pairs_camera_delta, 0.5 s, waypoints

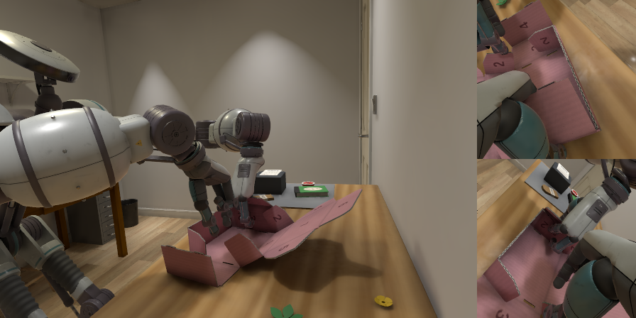R -41 144 672, 22 97 7, 50 -17 85, 16, tips 21 32 153, 23 83 155, 8 54 93. L 28 159 867, 19 83 52, 30 -55 78, 13, tips 19 -37 152, 30 -57 153, 6 -83 153. Base. Camera 351, -6 -99 -16

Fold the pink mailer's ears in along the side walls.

R: position x=+32 y=+32 z=-11 rotation rx=+1.2 ry=+0.1 rz=+1.6 grip=-16 thumb thumb_x=+1 thumb_y=+12 thumb_z=-2 index index_x=+2 index_y=-10 index_z=-1 middle middle_x=+0 middle_y=+0 middle_z=-1 | L: position x=+0 y=+2 z=+0 rotation rx=+1.0 ry=+0.4 rz=-0.6 grip=-13 thumb thumb_x=+5 thumb_y=-29 thumb_z=-9 index index_x=-2 index_y=+23 index_z=-13 middle middle_x=+0 middle_y=+1 middle_z=+0 | base forward=+0 left=+0 turn_left=+0.0
